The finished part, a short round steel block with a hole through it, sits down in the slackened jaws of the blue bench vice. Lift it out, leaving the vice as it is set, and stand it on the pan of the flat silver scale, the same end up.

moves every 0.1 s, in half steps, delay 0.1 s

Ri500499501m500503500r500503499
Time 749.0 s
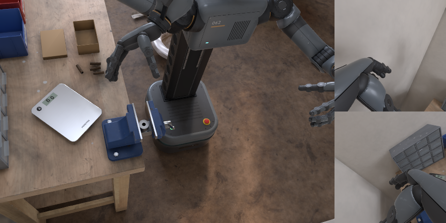C560 R498657366505541409405530508096t517487622i529606624m506607625r482607621e471669467 L628677370410543494506526596096t517513622i529394624m506393625r482393621e694726455

Ri500500499m500513496r499513495
Ri499488503m500513496
Ri499487503m500513495r499513494
Ri499487503m500513495r499512493
Ri499487502m500513494r499512493
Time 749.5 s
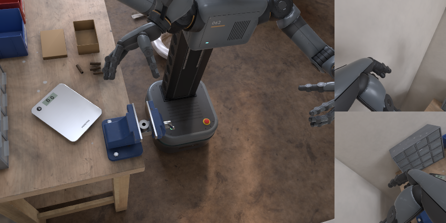C560 R498657366505541409405530508096t517487622i528593627m506624619r480623614e471669467 L628677370410543495506526596096t517513622i529394624m506393625r482393621e694726455

Ri499490501m500513493r499512492
Rm500512492r499511491
Ri500496500m500509494r499511491
Ri500497499m500506496r499510490
Rm500504498
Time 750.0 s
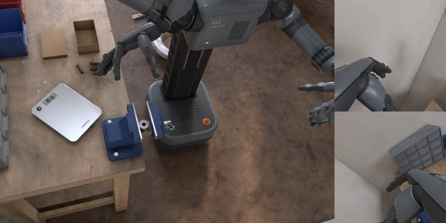C560 R498657366505541409405530508096t517487622i527582627m506641610r478642600e471669467 L628677369410543495506526596096t517513622i529394624m506393625r482393621e694726455

Ri500497499m500503498r500504495
R500500500i500496499m500503498
Ri500495499m500503498
R500494500i500495499r500503495 L500494500
R500480500i500496499m500502499e500482500 L500480500e500482500
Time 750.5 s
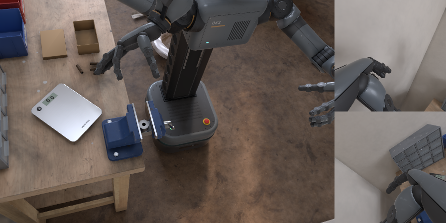C560 R498656366505541409405530508096t517487622i526576626m506646607r478645597e471669467 L628677369410543494506526596096t517513622i529394624m506393625r482393621e694725455

R500464500m500502499e500464500 L500464500e500464500
R499452502m500502498r500503496e499456497 L499452502e500454500
R501448503m500503498e501458494 L499448502e501452498
R500456500e500460496 L500454500e501456498
R500466500m500502499e500460504 L500464500e499464502
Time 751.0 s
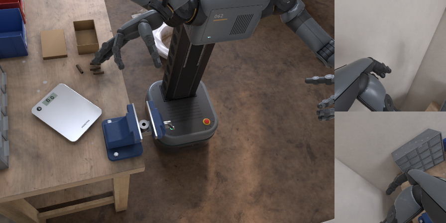C560 R498644366505541409405530508096t517487622i526573625m506650604r478646595e471659466 L628665370410543494506526596096t517513622i529394624m506393625r482393621e694714455

R500478500m500503498r500501498e500462511 L500478500e500474504
Rm500503497e500480509
Rm500502498
Rr500503496
hold
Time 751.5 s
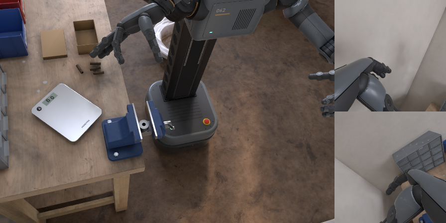C560 R498642366505541409405530508096t517487622i526573625m506653601r478645597e471654468 L628662370410543494506526596096t517513622i529394624m506393625r482393621e694711455

hold
R502498501r500501498
R508502497503496503500
R516512489506492507500
R528522482510484511500r500503497e500500485
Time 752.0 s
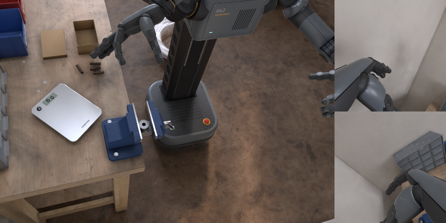C560 R500643365507543410404527506096t517487622i526573625m506653601r478645597e471654466 L628662370410543494506526596096t517513622i529394623m506393625r482393621e694711455

R541532477517476516500e502500477
R551544475521470522500r500502497e501506468
R559554471524464526500r500498502e502510461
R565564472526458529500r500497504e500516456
R569576474530454531500e499522453
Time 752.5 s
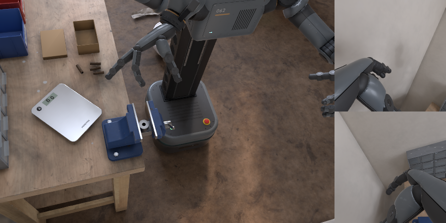C560 R515656358520563425402508481096t517487622i526573625m506653601r478646595e471657457 L628662370410543494506526596096t517513622i529394623m506393625r482393621e694711455

R569584478530448531500
R566592485531444529500
R562592493529442528500e493552457
R555596500527442527500e491568457
R541596505525442527500e486572472
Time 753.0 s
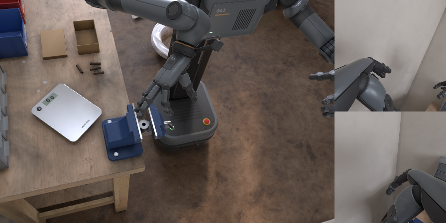C560 R532682357529586459424495435096t517487622i526573625m506653601r478644597e469669445 L628662370410543494506526596096t517513622i529394623m506393625r482393621e694711455

R530590511522442525500e488572482
R516586518519444522500e487578494
R504580521515446520500
R489574524512452518500
R477568522506458516500
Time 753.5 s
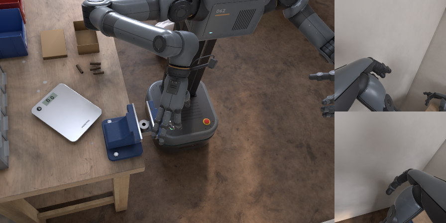C560 R535705362524596488467496406096t517487622i526573625m506653601r478644597e466689445 L628662369410543495506526596096t517513622i529394623m506393625r482393621e694711455

R466562522504462515500
R456556524504468515500e490560548
R450548524502472516500e488546556
R448542523500478515500e489540559
R448536523498482514500e496534553
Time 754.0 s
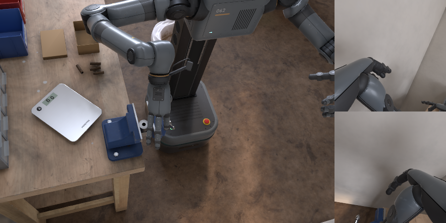C560 R523720369513599495496495400096t517487622i526573625m506653601r478644597e463705459 L628662370410543495506526596096t517513622i529394623m506393625r482393621e694711455

R451530522498486514500e498526549
R456524520499488513500e498518543
R464518517500492511500
R473514512500494509500
R482508507499496506500
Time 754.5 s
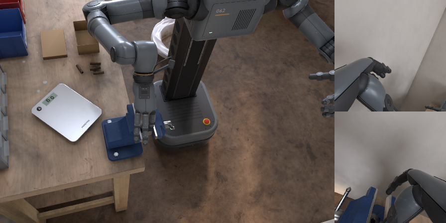C560 R512726374503600494506494400096t517487622i526573625m506653601r478644597e462710470 L628662370410543495506526596096t517513622i529394623m506393625r482393621e694711455

R492504503
hold
hold
R498516499502500501500
R496534500
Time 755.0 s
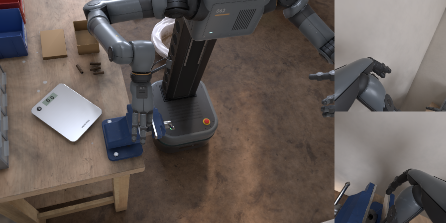C560 R510727374502600494507494400096t517487622i526573625m506653601r478644597e462711471 L628662370410543494506526596096t517513622i529394623m506393625r482393621e694711455

R496546500
R497552501
R500552500
R500550500
R500544500
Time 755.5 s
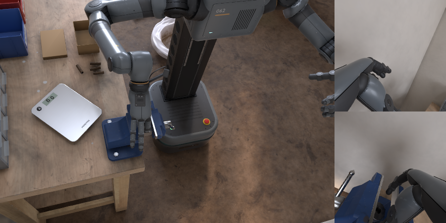C560 R510741374501600495507494400096t517487622i526573625m506653601r478644597e463714475 L628662369410543494506526596096t517513622i529394623m506393625r482393621e694711455

R500536500
R500526500
R500520500
R500510500
hold
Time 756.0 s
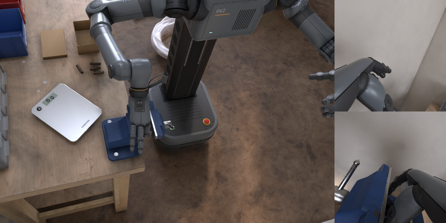C560 R510748374501600495507494400096t517487622i526573625m506653601r478644597e464716477 L628662369410543494506526596096t517513622i529394624m506393625r482393621e694711455

hold
Rt501508502i499494501
R500500500t502519504i499487497
Rt504528505i499487497
Rt503526504i499487496
Rt503522502i499488495
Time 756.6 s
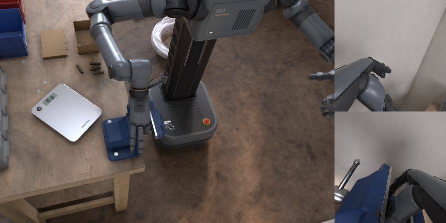C560 R510748374501600494507494400080t520510627i525561623m506653601r478644597e464716477 L628662369410543494506526596096t517513622i529394623m506393625r482393621e694711455

Rt503519500i499488495
Rt503521500i499488495
Rt503521499
Rt502520500
Ri499486495
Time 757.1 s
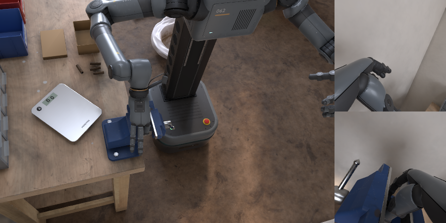C560 R510747374501600495507494400077t521514627i525563623m506653601r478644597e464716477 L628662369410543494506526596096t517513622i529394623m506393625r482393621e694711455

Rt502518500
hold
R500500500
R500490500
R500476500
R500460500
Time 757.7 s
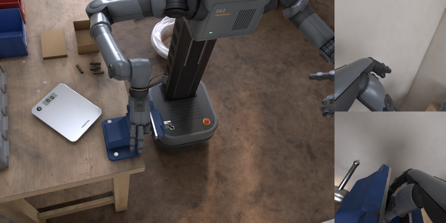C560 R510745374501600495507495400077t520515627i525564623m506653601r478644597e463715476 L628662369410543495506526596096t517513622i529394623m506393625r482393621e694711455

R502450501
R502446501
R502444501
R500444500
R500450500
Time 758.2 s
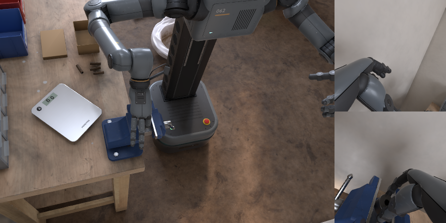C560 R510732374502600494507494400077t520515627i525564623m506653601r478644597e462711473 L628662369410543494506526596096t517513622i529394624m506393625r482393621e694711455

R499470502
hold
R500498500
hold
R497496501500502500500
R482482505500506500500
R464468512500512500500
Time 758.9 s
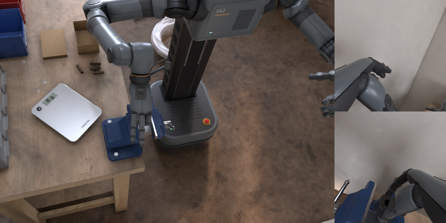C560 R509727374501600495506494400077t520515627i525564623m506653601r478644597e462710472 L628662369410543495506526596096t517513622i529394623m506393625r482393621e694711455

R439472519500522500500
R417484524500530500500
R403496525500534500500
R398504527502536501500
R396512526502538501500
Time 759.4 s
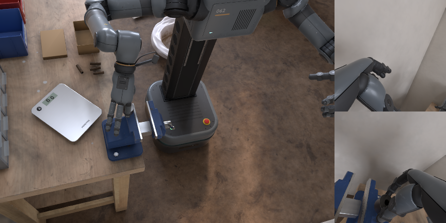C560 R489723379500600494482494402077t521515627i525564623m506653601r478644597e463713482 L628662369410543495506526596096t517513622i529394623m506393625r482393621e694711455

R398518527500538500500e513520541
R400524528499538502500e513520539
R401530526499538502500e512514536
R402538524500538500500e511510534
R406544524502536501500e511512529
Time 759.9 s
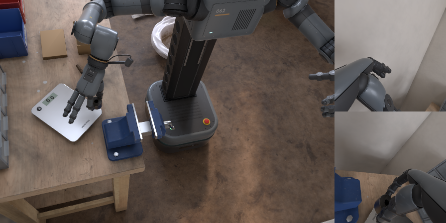C560 R461730387498600494449494414077t521515627i525564623m506653601r478644597e466718493 L628662369410543495506526596096t517513622i529394623m506393625r482393621e694710455

R415552523502536501500e512516523
R426560519499536502500
R443562514499532502500
R463562510500526500500
R480554504500516500500
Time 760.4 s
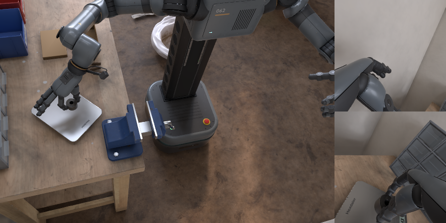C560 R442745392497600496425495434077t521515627i525564623m506653601r478644597e469722497 L628662369410543494506526596096t517513622i529394623m506393625r482393621e694711455

R492542503499510502500
R497522501
hold
hold
hold
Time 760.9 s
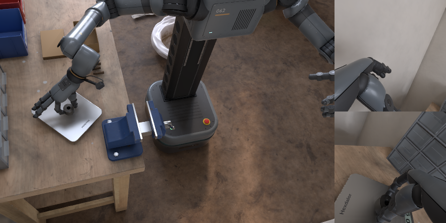C560 R440753392496600496421494439077t521515627i525564623m506653601r478644597e470723497 L628662369410543494506526596096t517513622i529394623m506393625r482393621e694711455

hold
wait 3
R502508501e504508500
R502518501e506512501
R500520500
R500518500
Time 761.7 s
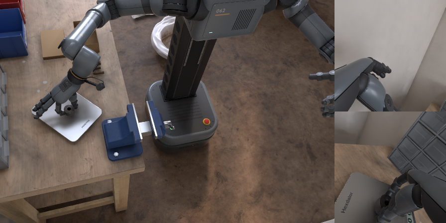C560 R440756392496600496421494439077t521515627i525564623m506653601r478644597e471725497 L628662369410543495506526596096t517513622i529394623m506393625r482393621e694711455

R500516500
R500510500
R500504500
hold
hold
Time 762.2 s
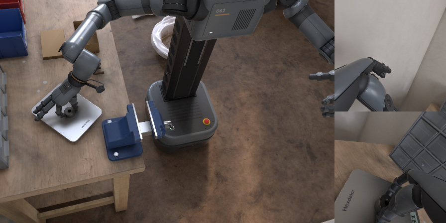C560 R440759392496600496421494439077t521515627i525564623m506653601r478644597e471725498 L628662369410543494506526596096t517513622i529394623m506393625r482393621e694711455

hold
hold
R501500503
hold
hold
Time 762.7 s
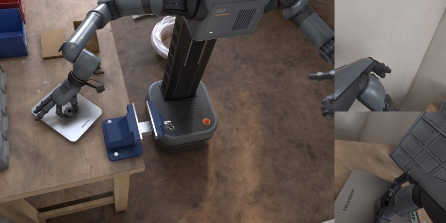C560 R440759393496600496421494439077t521515627i525564623m506653601r478644597e472725498 L628662369410543494506526596096t517513622i529394623m506393625r482393621e694711455

R500502500
hold
Rt500503500i501510502m500478516r503475518
Rt496475495i504546498m500455523r504459524
R500496500t495463491i505556492m500460519r503467519
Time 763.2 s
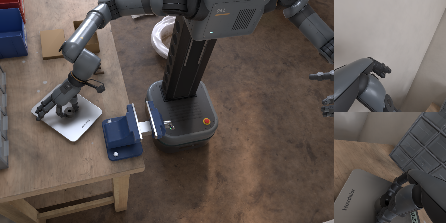C560 R440759393496600496421494439075t520513627i526577626m506633616r480624613e472725498 L628662370410543494506526596096t517513622i529394623m506393625r482393621e694711455

R500478500t496466492i504537494m500475508
R502456501499500502500t499487497i501506499m500492502r500497502
R506432505494500508500t500501501i499492504e496488505
R513414510488500517500t501505502e502490516
R520402518484500521500m500499500e506490527
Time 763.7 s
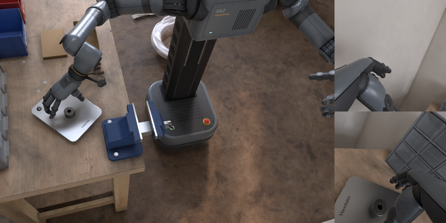C560 R441745393490599491421486440096t517485621i529608623m506608625r482607621e471723499 L628662369410543495506526596096t517513622i529394623m506393625r482393621e694710455

R529402524481500522500i500498501e508490532
R533420528484500521500e511496534
R533444528488500517500
R521472516493500510500
R506492505
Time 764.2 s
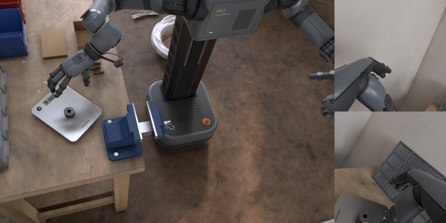C560 R448726399473594479425466443096t517487622i529606623m506607625r482607621e474722507 L628662370410543495506526596096t517513622i529394623m506393625r482393621e694711455

hold
hold
hold
hold
hold
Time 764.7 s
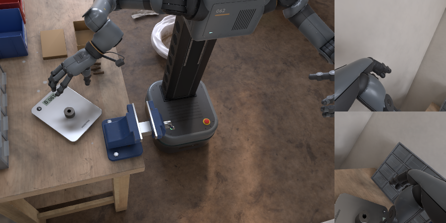C560 R448726399473594479425466443096t517487622i529606623m506607625r482607621e473721507 L628662370410543494506526596096t517513622i529394623m506393625r482393621e694711455

hold
hold
hold
hold
hold
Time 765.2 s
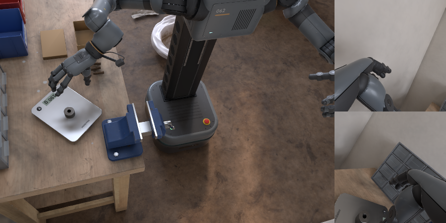C560 R448726399473594479425466443096t517487622i529606623m506607625r482607621e473721507 L628662369410543494506526596096t517513622i529394624m506393625r482393621e694711455

hold
hold
hold
hold
hold
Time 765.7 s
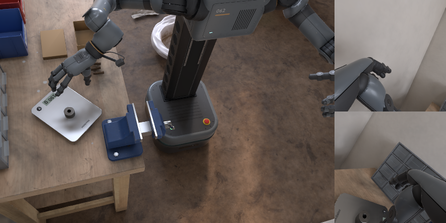C560 R448726399473594479425466443096t517487622i529606623m506607625r482607621e473721507 L628662369410543494506526596096t517513622i529394623m506393625r482393621e694711455

done
